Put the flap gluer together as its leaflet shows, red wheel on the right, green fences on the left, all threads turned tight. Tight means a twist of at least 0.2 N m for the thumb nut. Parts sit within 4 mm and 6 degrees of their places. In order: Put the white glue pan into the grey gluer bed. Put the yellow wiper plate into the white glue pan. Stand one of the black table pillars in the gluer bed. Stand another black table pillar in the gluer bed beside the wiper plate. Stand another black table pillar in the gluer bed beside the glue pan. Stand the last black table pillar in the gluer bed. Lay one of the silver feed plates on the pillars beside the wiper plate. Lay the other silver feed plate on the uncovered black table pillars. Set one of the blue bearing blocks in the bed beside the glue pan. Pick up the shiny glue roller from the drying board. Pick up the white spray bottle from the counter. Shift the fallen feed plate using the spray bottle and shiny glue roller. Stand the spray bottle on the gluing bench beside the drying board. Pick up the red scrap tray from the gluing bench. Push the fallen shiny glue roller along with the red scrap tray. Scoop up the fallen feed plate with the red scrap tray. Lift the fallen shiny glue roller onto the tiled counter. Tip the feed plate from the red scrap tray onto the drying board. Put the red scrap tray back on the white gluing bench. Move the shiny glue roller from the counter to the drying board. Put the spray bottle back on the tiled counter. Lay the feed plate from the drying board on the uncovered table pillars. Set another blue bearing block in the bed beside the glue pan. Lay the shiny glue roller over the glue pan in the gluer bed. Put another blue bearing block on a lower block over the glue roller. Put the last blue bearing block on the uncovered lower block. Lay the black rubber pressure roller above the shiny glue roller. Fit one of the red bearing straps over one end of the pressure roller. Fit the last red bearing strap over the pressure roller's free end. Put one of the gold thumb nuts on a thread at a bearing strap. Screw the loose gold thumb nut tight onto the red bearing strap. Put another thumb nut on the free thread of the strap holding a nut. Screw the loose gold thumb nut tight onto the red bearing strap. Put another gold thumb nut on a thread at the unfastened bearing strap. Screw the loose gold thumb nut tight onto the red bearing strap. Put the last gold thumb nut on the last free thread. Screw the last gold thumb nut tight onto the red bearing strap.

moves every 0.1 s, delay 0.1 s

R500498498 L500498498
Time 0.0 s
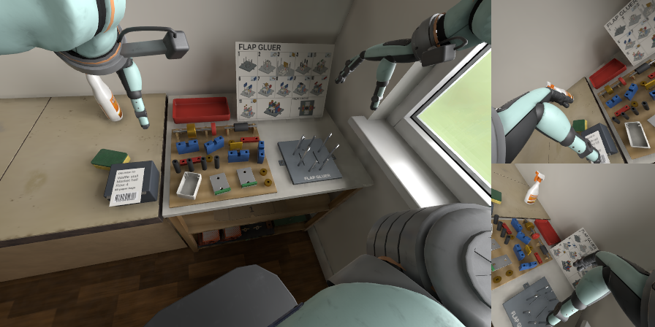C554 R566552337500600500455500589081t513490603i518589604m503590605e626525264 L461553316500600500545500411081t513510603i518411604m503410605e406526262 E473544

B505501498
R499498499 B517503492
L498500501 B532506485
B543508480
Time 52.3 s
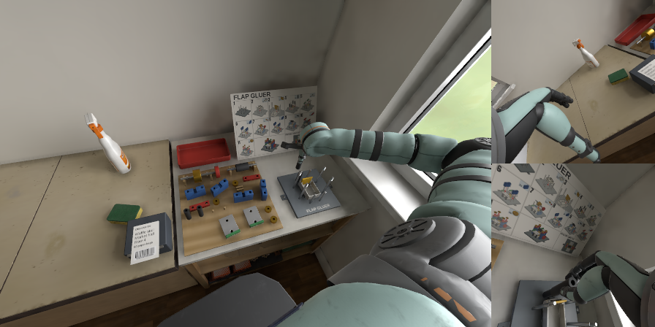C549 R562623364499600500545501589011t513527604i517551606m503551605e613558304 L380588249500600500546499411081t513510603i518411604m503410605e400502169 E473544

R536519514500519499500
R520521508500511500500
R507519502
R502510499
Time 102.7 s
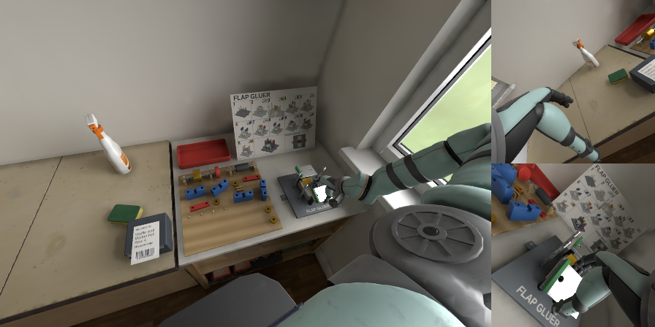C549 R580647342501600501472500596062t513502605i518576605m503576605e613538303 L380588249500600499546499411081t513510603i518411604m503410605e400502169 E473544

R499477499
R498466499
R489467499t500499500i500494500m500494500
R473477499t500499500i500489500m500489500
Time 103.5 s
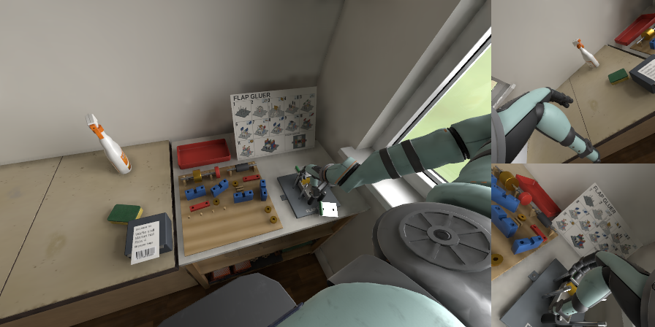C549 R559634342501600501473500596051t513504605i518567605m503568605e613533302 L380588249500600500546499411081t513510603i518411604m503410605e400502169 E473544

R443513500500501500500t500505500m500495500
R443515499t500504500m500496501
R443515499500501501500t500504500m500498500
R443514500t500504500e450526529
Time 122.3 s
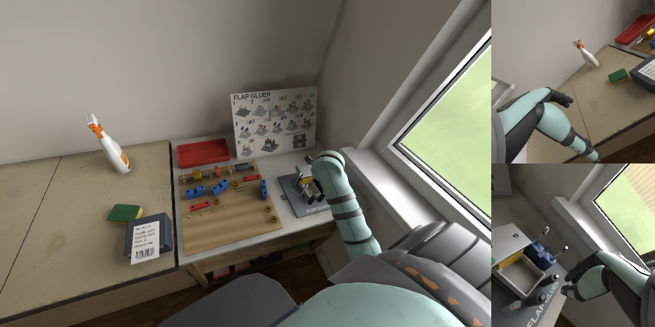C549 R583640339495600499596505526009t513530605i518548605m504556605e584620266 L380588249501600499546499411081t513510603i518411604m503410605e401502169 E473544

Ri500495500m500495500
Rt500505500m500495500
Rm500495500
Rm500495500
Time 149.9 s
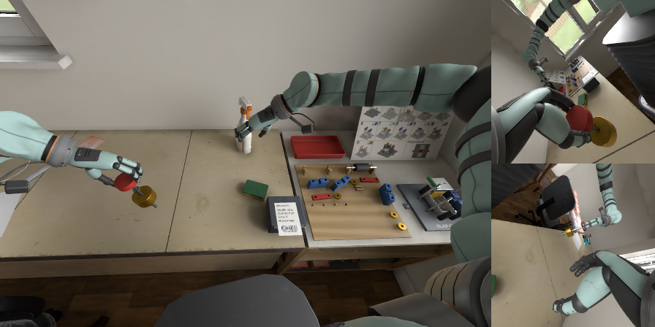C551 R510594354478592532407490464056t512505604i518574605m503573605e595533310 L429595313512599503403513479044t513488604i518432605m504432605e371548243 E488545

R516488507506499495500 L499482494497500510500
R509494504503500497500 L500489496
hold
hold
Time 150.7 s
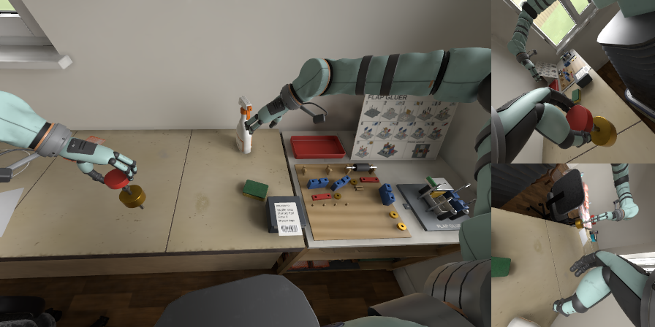C551 R516590357484591539407500463056t512505604i518574605m503574605e597527307 L428590311500600500402500479044t514488604i518432605m504432605e371542244 E488545

R500499498
hold
hold
Lt502463488i499524494m501514496
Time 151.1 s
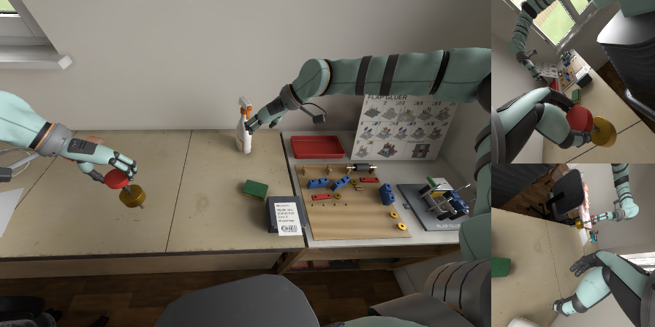C551 R515590357484591539407500463056t512505604i518574605m503573605e597527307 L428590311500600500402500479044t514488604i518432605m504432605e371542244 E488545

hold
L501496498
hold
Re499502501 Le500501502
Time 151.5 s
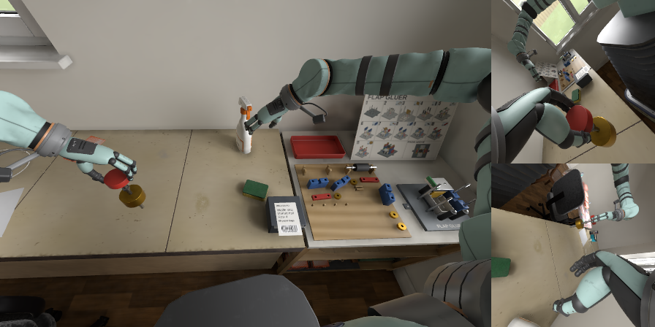C551 R515590357484591539407500463056t512505604i518574605m503573605e597527307 L428590311500600500402500479044t513489604i517432605m504432605e371542244 E488545

R501497499e500504501 Le500503503
Re501507501 L500497499e499507502
Re501507501 Le499508502
Re501509501 L501496498e499510502
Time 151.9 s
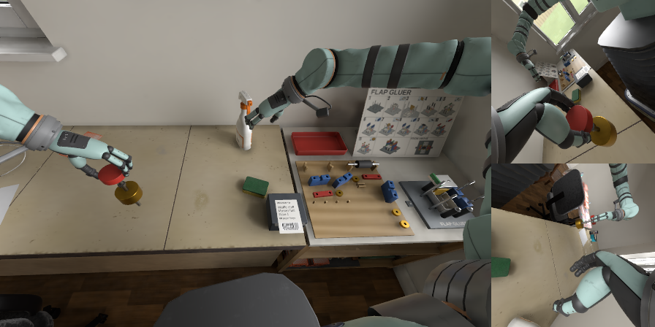C552 R516585355484591539407500463056t512505604i518574605m503573605e598524305 L429585309500600500402500479044t513489604i517432605m504432605e371538242 E488545

R500496498e502510501 L501495499501501500500e498510502
Re502512501 Le499512503
Re502513501 L501496499500500500500e499513503
Re502515502 Le499515504
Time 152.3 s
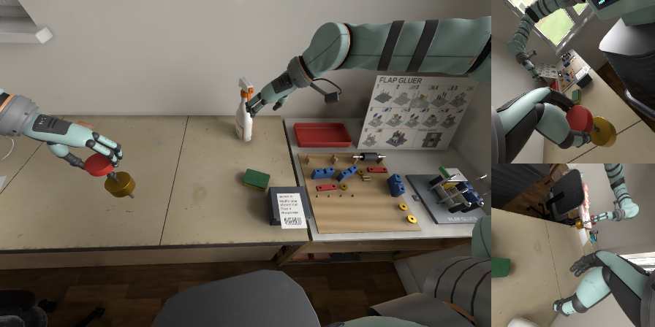C554 R517576350484591539407500463056t512505604i518574605m503573605e600519300 L430576305500600500402500480044t513489604i517432605m504432605e372534238 E488545

Re502515502 Le499515504
Re502515502 Le499515504
Re502516502 Le499516505
Re501517503 Le499517506
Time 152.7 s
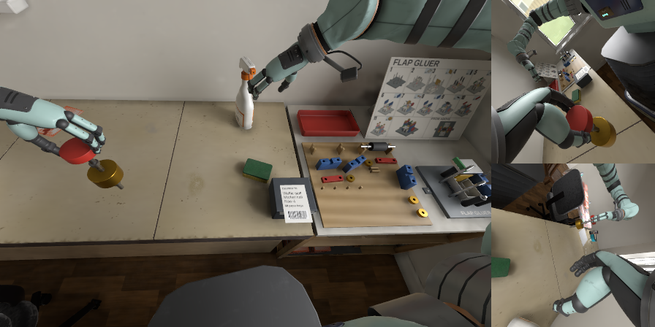C557 R518564345484591539407500463056t512505604i518574605m503574605e603514294 L431564299500600500402500479044t513489604i517432605m504432605e372529234 E488545

Re501518503 Le499518507
R501499499e501519504 Le499519507
Re501519504 Le499518508
Re500516504 L501497498e499516507
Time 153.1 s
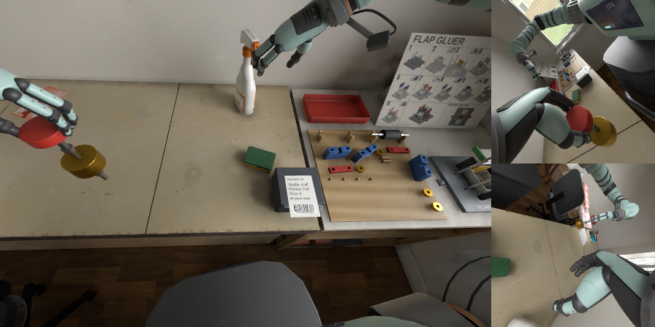C560 R520552338484591539407500464056t512505604i518574605m503573605e606509288 L432552292500600500402500480044t513489604i517432605m504432605e373524229 E488545

Re499515505 L501498498e500515508
Re499512505 Le500512507
R500500499e498510505 Le500510507
R500500499e498507504 L501499499e500508506
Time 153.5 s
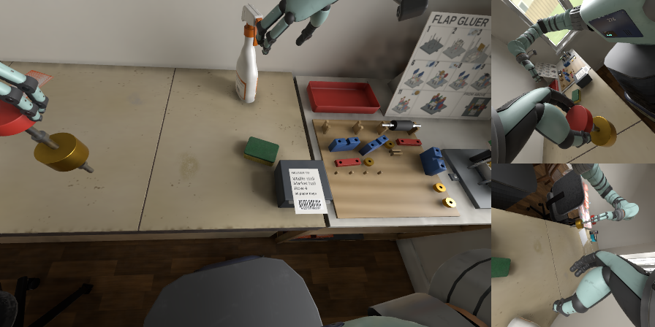C562 R521544333485591539407500464056t512505604i518574605m503573605e608508284 L433544288500600500402500480044t513489604i517432605m504432605e373522227 E488545

Re498506503 Le500507505
hold
hold
hold
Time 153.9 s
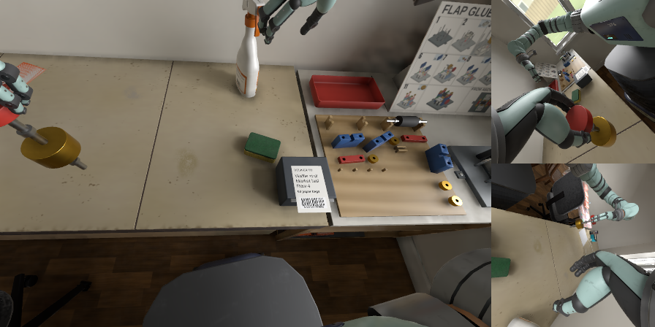C563 R521540331485591539407500464056t512505604i518574605m503573605e608506282 L434540286500600500402500480044t513489604i517432605m504432605e374521226 E488545

hold
hold
R500500506 L500498500
R498501514
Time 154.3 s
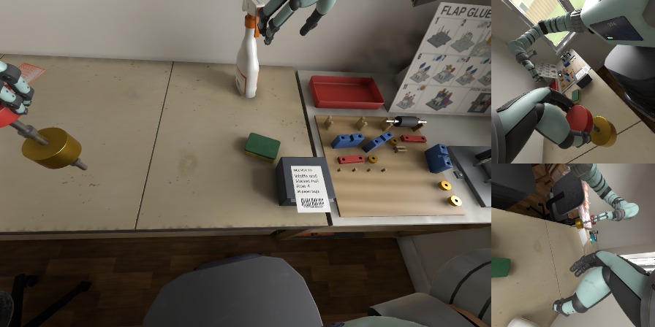C563 R521541332484591539407500464056t512505604i518574605m503573605e608506283 L434541286500600500402500480044t513489604i517432605m504432605e374521226 E488545

R496501520
R496501525
R496501526501500500500
R496501526
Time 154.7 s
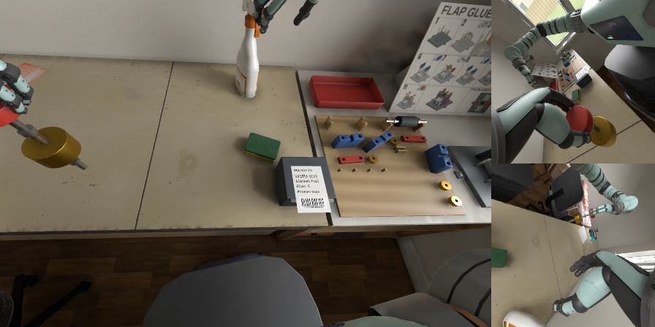C563 R519542342484591538407500464056t512505604i518574605m503573605e603507287 L434541286500600500402500480044t513489604i517432605m504432605e374521226 E488545

R496500526
R496501526
R496501526
R496500526
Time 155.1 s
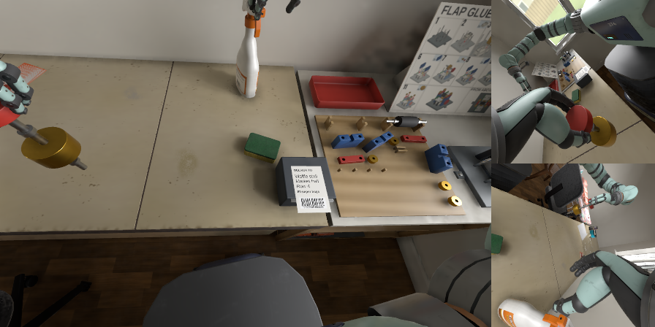C563 R517542354484591539407500463056t512505604i518574605m503573605e595509294 L434541286500600500402500480044t513489604i517432605m504432605e374521226 E488545

R496500526
R496500526
R496501526
R496501525501500499500
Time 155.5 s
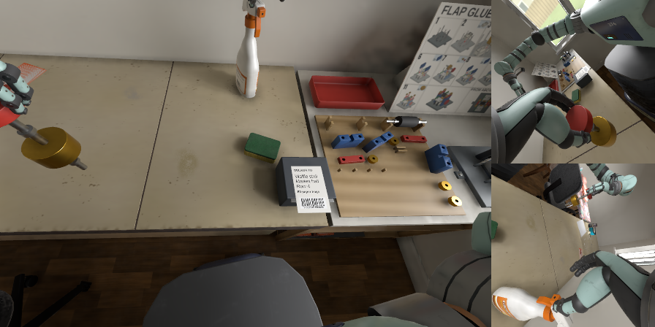C563 R515543367484591539407499463056t512505604i518574605m503573605e585511300 L434541286500600500402500480044t513489604i517432605m504432605e374521226 E488545

R497500520
R498500514501500500500
R500499507
hold
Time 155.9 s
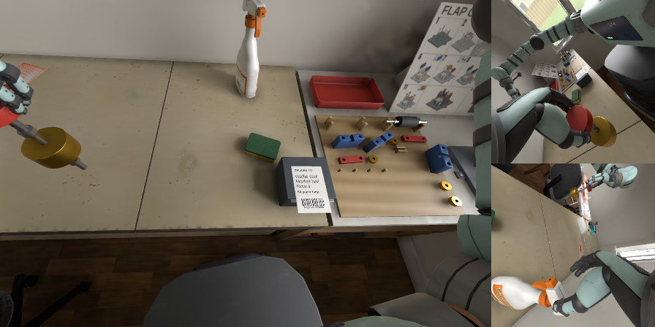C563 R514544375485591539407500463056t512505604i518574605m503573605e574513304 L434541286500600500402500480044t513489604i517432605m504432605e374521226 E488545

hold
hold
hold
R500503501
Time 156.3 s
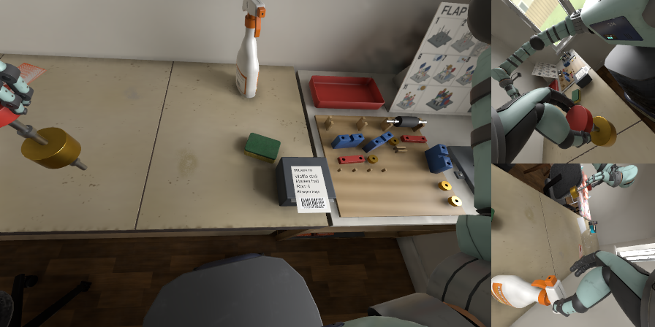C563 R514544376485591539407500463056t512505604i518574605m503574605e573514305 L434541286500600500402500480044t513489604i517432605m504432605e374521226 E488545

R499507504
R498508504
R498508504
R499510505
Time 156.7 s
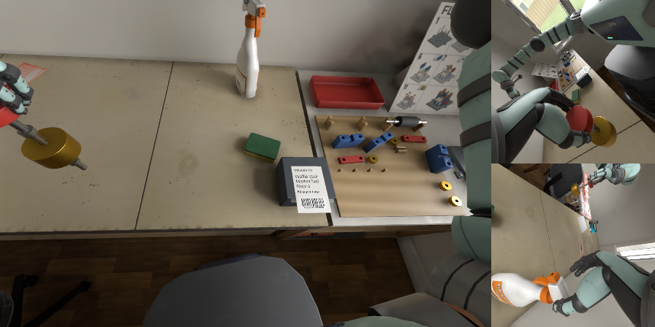C563 R513547378485591539407500463056t512505604i518574605m503574605e571515306 L434541286500600500402500480044t513489604i517432605m504432605e374521226 E488545

R499512506
R498514506
R498515505
R498515504
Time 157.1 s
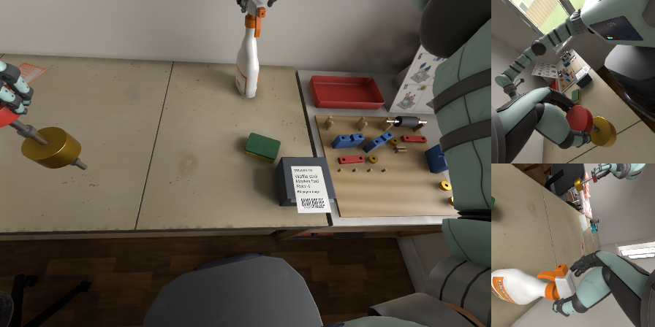C563 R512553382485591539407500463056t512505604i518574605m503573605e566520307 L434541286500600500402500480044t513489604i517432605m504432605e374521226 E488545

R498514504
R499513504
R499512503
R499510502
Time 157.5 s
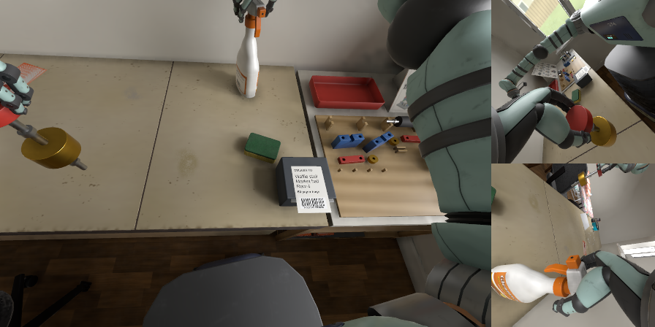C563 R511560385485591539407500463056t512505604i518574605m503573605e560525309 L434541286500600500402500480044t513489604i517432605m504432605e374521226 E488545

R500507500
R501503498
R501500496
R501499495500501500500
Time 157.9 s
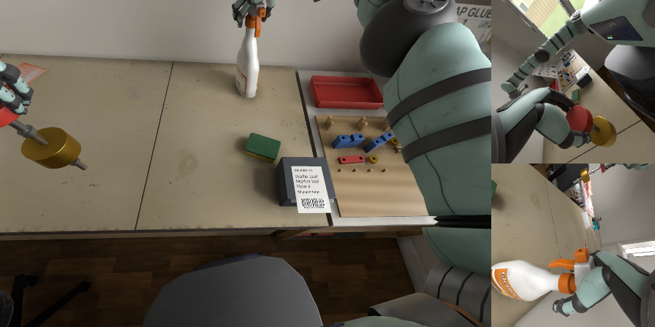C563 R510563386485591539407500463056t512505604i518574605m503573605e553528309 L434541286500600500402500480044t513489604i517432605m504432605e374521226 E488545

Rt500504500i500498500m500497500
Rt500506500i500495500m500495500
hold
Rt500505500i500495500m500495500
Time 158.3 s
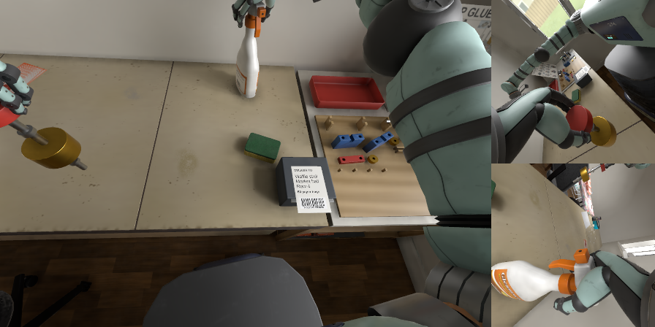C563 R510563386485591539407500464049t513509604i518571605m503570605e554528309 L434541286500600500402500480044t513489604i517432605m504432605e374521226 E488545

Rt500504500i500495500m500495500
Rt500504500i500495500m500495500
Rt500504500i500495500m500495500
Rt500504500i500495500m500495500
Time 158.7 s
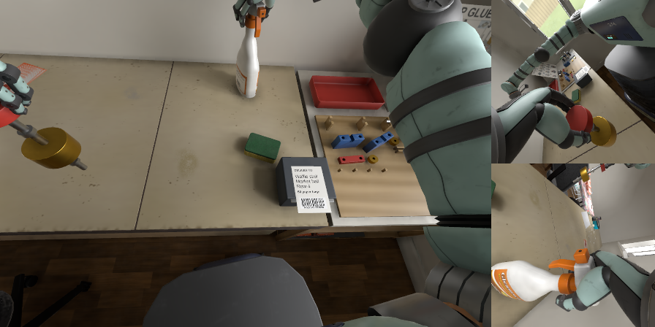C563 R510563386485591539407500464039t513513604i518565605m504565605e554528309 L434541286500600500402500480044t513489604i517432605m504432605e374521226 E488545

Rt500504500i500495500m500495500
Rt500504500i500494500m500495500
Rt500504500i500499500m500495500
Rt500504500i500501500m500495500
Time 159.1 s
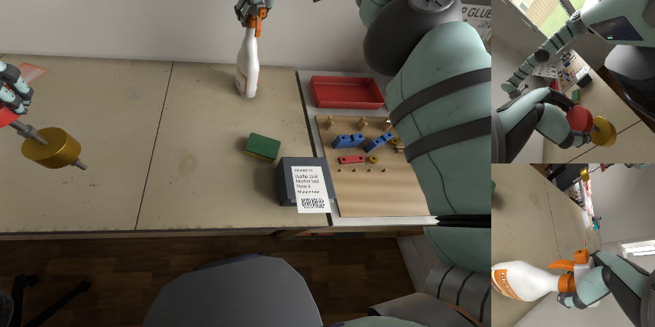C563 R510563386485591539407500464029t513517605i518560606m504558605e554528309 L434541286500600500402500480044t513489604i517432605m504432605e374521226 E488545

Rt500501500i500497500m500501500
Rt501513497i499488497m500497498
Rt502524493i499481495m500492497
Rt503528490i499480494m500490497
Rt503528490i499480494m500490497
Rt503528489i499480493
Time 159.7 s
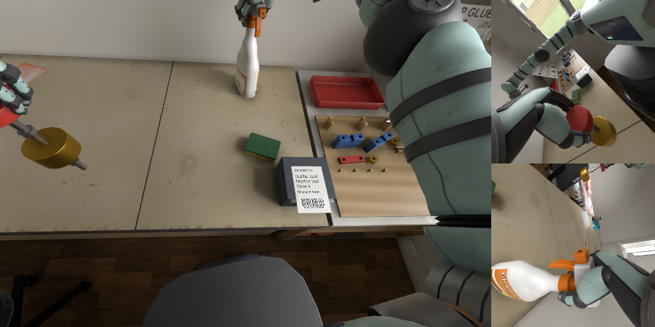C563 R510563386485591539407500464025t513520604i518559605m503557605e554528309 L434541286500600500402500480044t513489604i517432605m504432605e374521226 E488545

Rt503528489i499479493m501490496
Rt503529489
Ri500478492
Rt503530488i500477492m501489496
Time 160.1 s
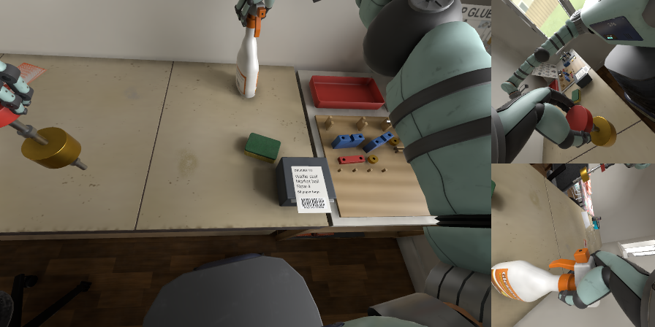C563 R510563386485591539407500464025t513520604i517559606m503557605e554528309 L434541286500600500402500480044t513489604i517432605m504432605e374521226 E488545

Rt503531488
R502498495t503532487
R502496495
R502494496
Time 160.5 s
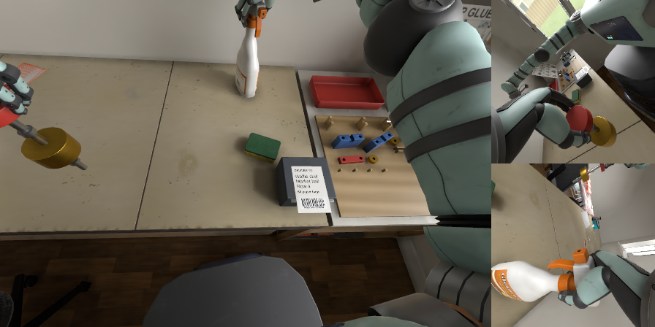C563 R510563386485591539407500464025t513520604i519559606m504557605e555528309 L434541286500600500402500480044t513489604i517432605m504432605e374521226 E488545

R502493495
R501492494
hold
hold
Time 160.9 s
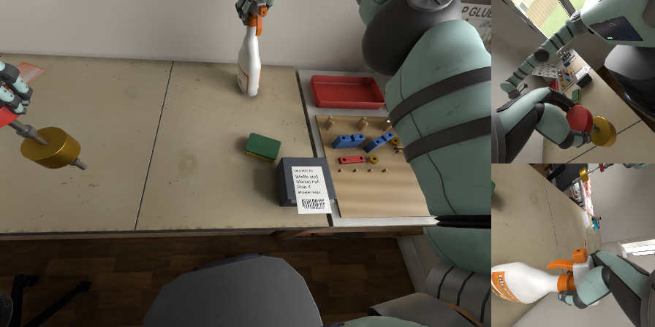C563 R510562386485591539407500464025t513520604i520558606m504557605e553528309 L434541286500600500402500480044t513489604i517432605m504432605e374520225 E488545

R502496494
hold
Lt504463488m500515496
hold
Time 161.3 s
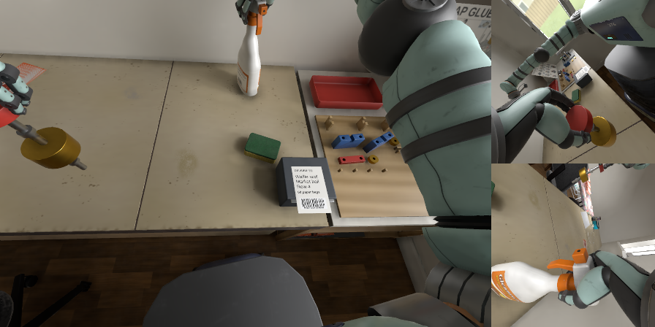C563 R510562386485591539407500464025t513520604i520558606m504557605e552528309 L434541286500600500402500480044t513489604i517432605m504432605e374520226 E488545

R502493493
R502489493t504532486i497477491e492500498
R503484490e509492499
R504483484e538483498
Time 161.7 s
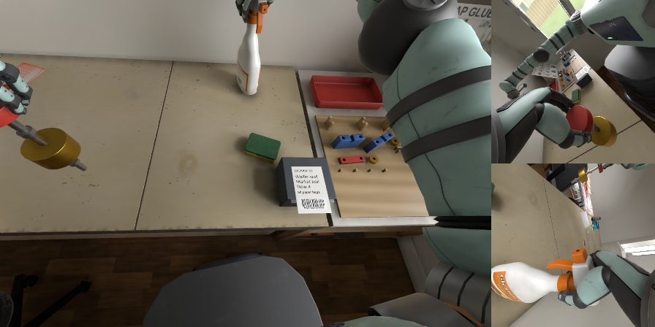C563 R510560386485591539407500464025t513520604i519558606m504557605e551527308 L434541286500600500402500480044t514489604i517432605m503433605e374520225 E488545

R507483478e546482496
R509485476e537486494
R509484474e533487491
R508483471e531487489
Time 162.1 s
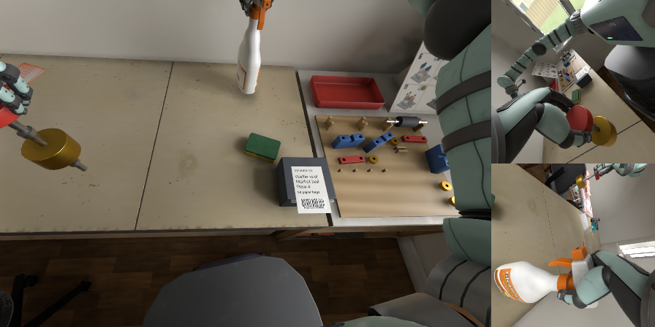C563 R512555380485591540407501464025t515520604i516559605m503556605e569519307 L434541286500600500402500480044t514489604i517432605m503433605e374521226 E488545

R508482469500501501500e529485488 Lt501463488
R508482468500502501500t501532487e526488488
R507482468e524491487
R507483469499502500500e521490486
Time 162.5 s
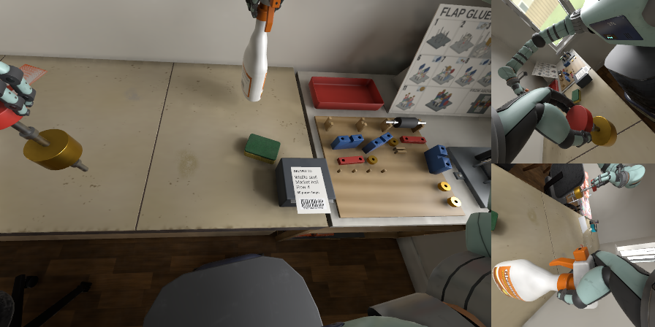C563 R515549368486590540406500466025t515520604i516559605m503556605e585513301 L434541286500600500402500480044t514489604i517432605m503433605e374521226 E488545

R507483469499502500500t500532487
R507483469500502500500
R507483469500502500500
R508483469500502500500
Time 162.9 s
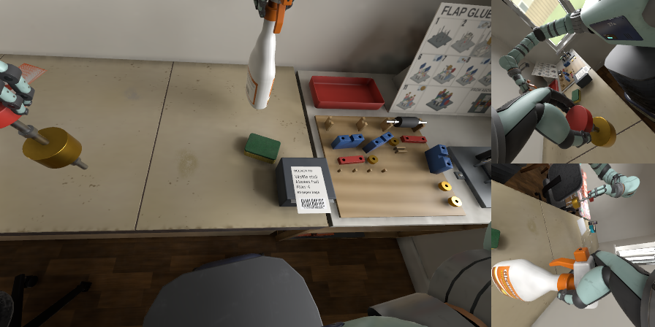C563 R518543355487590541405500469025t515520604i516559605m503556605e595508293 L434541286500600500402500480044t513489604i517432605m503433605e374521226 E488545

R508483469499502500500t499532487
R507483469499502500500
R507483469500503500500
R507483469
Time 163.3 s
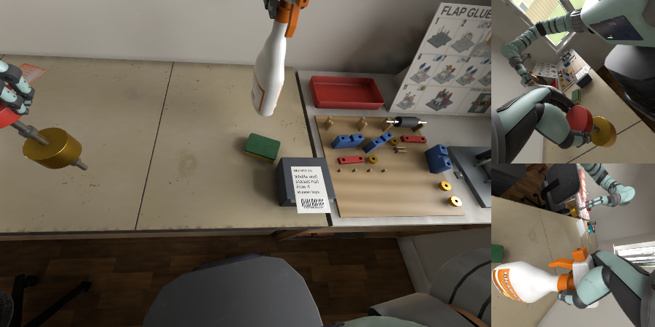C563 R521537342488591541404500472025t513520604i516559605m503556605e603505286 L434541286500600500402500480044t513489604i517432605m503433605e373521226 E488545

R507483469499502500500
R507483470499502500500
R507482470500502501500
R507483470500502500500
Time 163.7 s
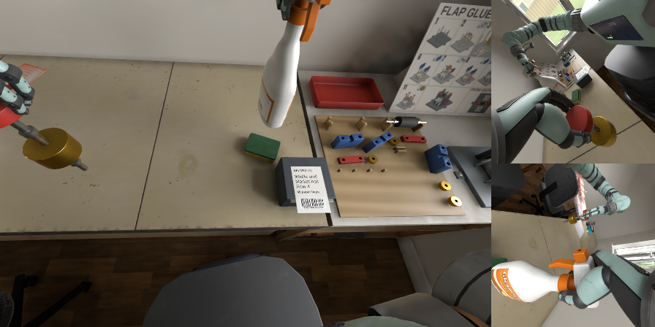C563 R524532329490591541403500476025t513520604i516559605m503556605e610504279 L434541286500600500402500480044t513489604i517432605m503433605e373521226 E488545

R507484471500502500500
R506485473500502500500
R505487478500502500500e505498491
R503490484e502497494
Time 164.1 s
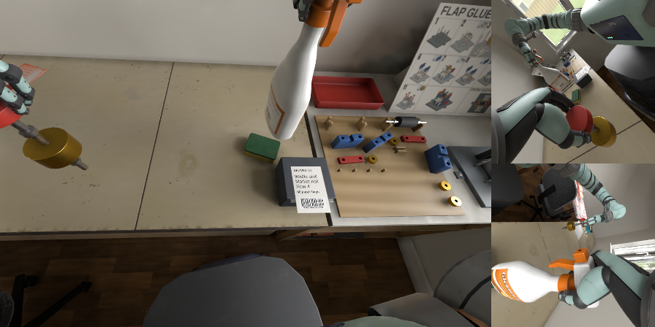C563 R527526317491590542402500479025t513520604i516559605m503556605e615504272 L434541286500600500402500480044t513489604i517432605m503433605e373521226 E488545

R502493490e501498497 Lt501463488m502514496
Rt500532487
hold
hold
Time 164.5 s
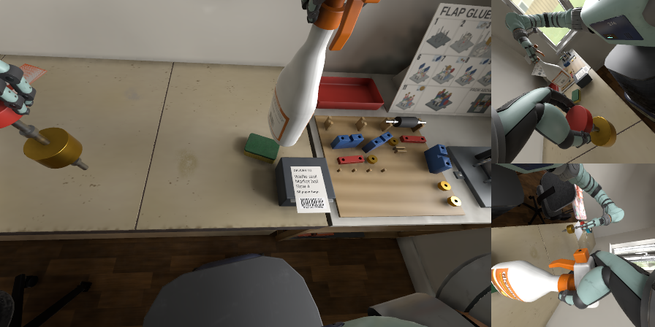C563 R527524313492590542402500480025t512520604i516559605m503556605e616504270 L434541287500600500402500480044t512489604i517432605m503432605e373521227 E488545

hold
hold
hold
E502502
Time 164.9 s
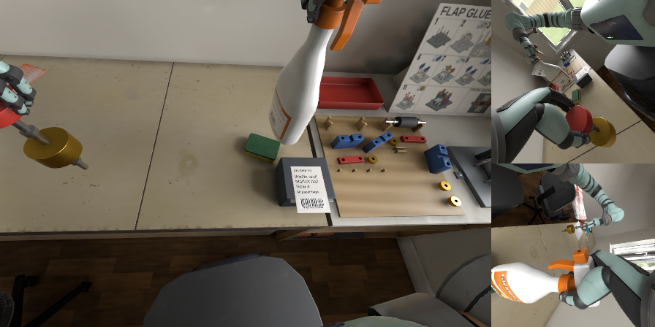C563 R527524313492590542402500480025t511520604i516559605m503557605e616504270 L434541286500600500402500480044t511488604i517432605m504432605e373521226 E488545

E513517
E530542
E544562
E545563
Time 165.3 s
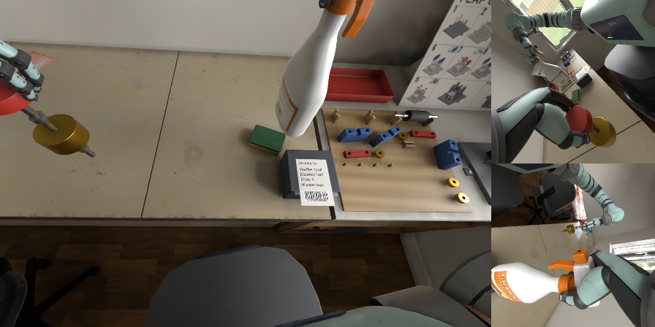C567 R531523313494590542401500484025t511520604i516559605m503557605e618503266 L436540291500600500401500485044t511488604i517432605m504432605e373520234 E491549

E531544
Lt504463488m501515496
hold
hold
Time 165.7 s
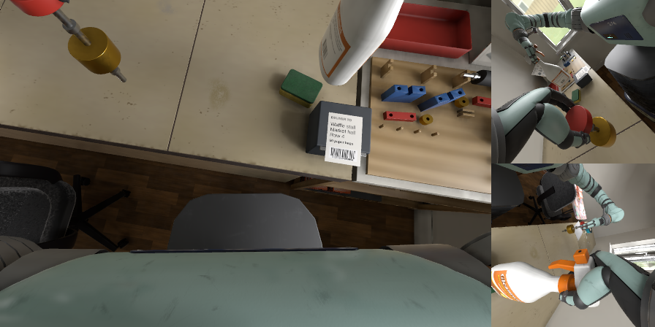C580 R543521312500590543400500499025t511520604i516559605m503557605e622500253 L446537304500600500400500499044t511488604i517432605m504432605e376517257 E500561

Rm500488495
hold
hold
hold
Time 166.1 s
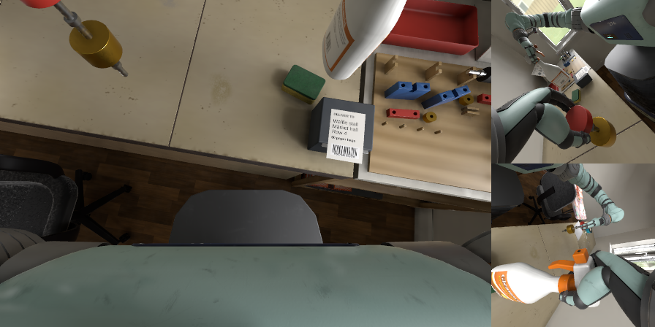C580 R544521312500590543400500499025t511520604i516559605m502557605e622500253 L447537305500600500400500500044t512488604i517432605m504432605e376517258 E500562

B494497494
B483493485
B471488475
B460483466
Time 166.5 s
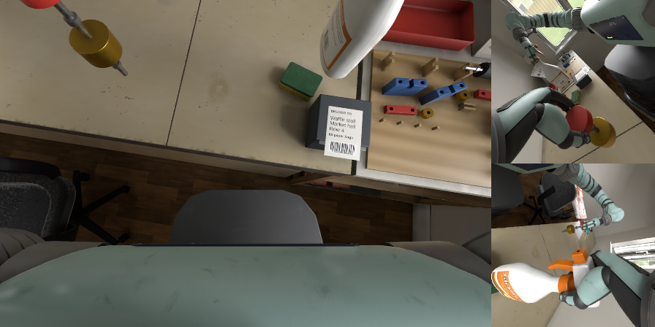C581 R544521312500591542400501500025t511520604i516559605m502556605e623499250 L447538304500600499400500500044t512489604i517432605m504432605e377516255 E500562

B452480458
Lt505463488 B446478454
B444478451
B443478451
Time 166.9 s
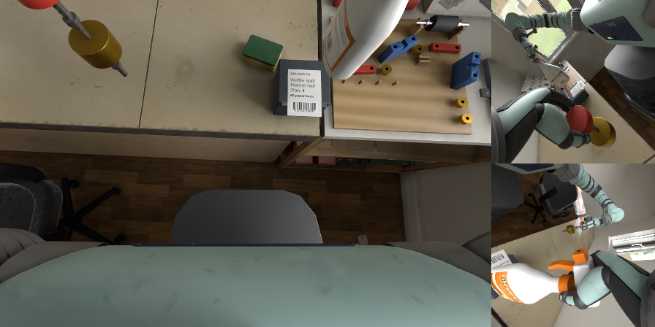C580 R544520311500590543400500499025t511520604i516559605m502557605e622500252 L447537304500600500400500500044t512489604i517432605m504432605e375517257 E500562

B446479453
R498496499 B451480458
B459483464
B469487473
